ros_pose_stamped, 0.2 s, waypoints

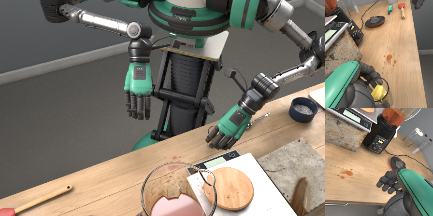R 439 1 158, 0 0 -100, 94 34 0, 63, tips 15 8 124, 21 86 125, 4 86 125, -12 87 122, -28 88 109. L 400 216 65, -10 -33 -94, -96 27 1, 37, tips 15 -20 124, 21 -72 126, 4 -72 126, -12 -66 122, -28 -68 109. Camera 1017 274 822, -64 -24 -73, -35 94 0
right_pose: {position: {x: 0.4390, y: 0.0015, z: 0.1583}, orientation: {x: 0.574, y: 0.819, z: 0.001, w: 0.002}}
right_gripper: {position: 0.0628}
right_thumb: {thumb_x: 0.0152, thumb_y: 0.0080, thumb_z: 0.1241}
right_index: {index_x: 0.0211, index_y: 0.0859, index_z: 0.1251}
right_middle: {middle_x: 0.0037, middle_y: 0.0857, middle_z: 0.1250}
right_ring: {ring_x: -0.0125, ring_y: 0.0866, ring_z: 0.1220}
right_little: {little_x: -0.0276, little_y: 0.0884, little_z: 0.1093}
left_pose: {position: {x: 0.3997, y: 0.2157, z: 0.0650}, orientation: {x: 0.596, y: -0.784, z: 0.102, w: 0.140}}
left_gripper: {position: 0.0369}
left_thumb: {thumb_x: 0.0150, thumb_y: -0.0203, thumb_z: 0.1241}
left_index: {index_x: 0.0214, index_y: -0.0720, index_z: 0.1258}
left_middle: {middle_x: 0.0038, middle_y: -0.0724, middle_z: 0.1257}
left_ring: {ring_x: -0.0123, ring_y: -0.0665, ring_z: 0.1216}
left_little: {little_x: -0.0275, little_y: -0.0681, little_z: 0.1092}

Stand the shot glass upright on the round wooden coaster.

right_pose: {position: {x: 0.4389, y: 0.0015, z: 0.1583}, orientation: {x: 0.574, y: 0.819, z: 0.001, w: 0.002}}
right_gripper: {position: 0.0626}
right_thumb: {thumb_x: 0.0152, thumb_y: 0.0081, thumb_z: 0.1246}
right_index: {index_x: 0.0211, index_y: 0.0862, index_z: 0.1254}
right_middle: {middle_x: 0.0038, middle_y: 0.0853, middle_z: 0.1257}
right_ring: {ring_x: -0.0125, ring_y: 0.0868, ring_z: 0.1220}
right_little: {little_x: -0.0281, little_y: 0.0879, little_z: 0.1096}
left_pose: {position: {x: 0.3999, y: 0.2158, z: 0.1017}, orientation: {x: 0.596, y: -0.784, z: 0.102, w: 0.141}}
left_gripper: {position: 0.0219}
left_thumb: {thumb_x: 0.0162, thumb_y: -0.0365, thumb_z: 0.1211}
left_index: {index_x: 0.0211, index_y: -0.0622, index_z: 0.1241}
left_middle: {middle_x: 0.0039, middle_y: -0.0639, middle_z: 0.1234}
left_ring: {ring_x: -0.0124, ring_y: -0.0652, ring_z: 0.1216}
left_little: {little_x: -0.0275, little_y: -0.0666, little_z: 0.1092}
